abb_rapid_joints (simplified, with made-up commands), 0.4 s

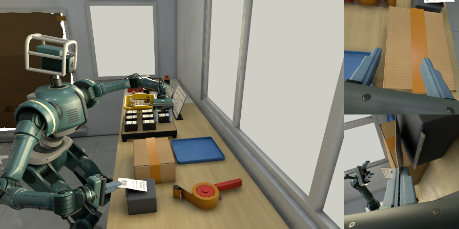R joints 10 55 7 84 123 -74 -162, 487 -370 112, 47 84 -26, -13 -22 -97, 0. L joints 100 35 -94 79 -50 52 -45, 576 42 218, 17 -76 -63, -98 -21 -1, 61. Torso joints 292. Base. Camera 836 -1057 690, -18 91 -36, 98 19 -1
T_ROB_R: MoveAbsJ [9.8,54.6,7.1,84.1,123.0,-74.4,-162.3], v10, fine, tool0;
T_ROB_R: g_MoveTo 0.2;
T_ROB_L: MoveAbsJ [99.8,35.4,-94.1,79.2,-49.6,52.4,-45.4], v10, fine, tool0;
T_ROB_L: g_MoveTo 60.6;
Set_torso [292.4];
Set_base [0.0,0.0,0.0];

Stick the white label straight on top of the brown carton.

T_ROB_R: MoveAbsJ [12.2,58.5,4.6,100.2,121.0,-64.5,-146.7], v300, fine, tool0;
T_ROB_R: g_MoveTo 0.0;
T_ROB_L: MoveAbsJ [99.8,35.3,-94.1,79.1,-49.6,52.5,-45.4], v10, fine, tool0;
T_ROB_L: g_MoveTo 12.1;
Set_base [0.2,0.0,0.0];
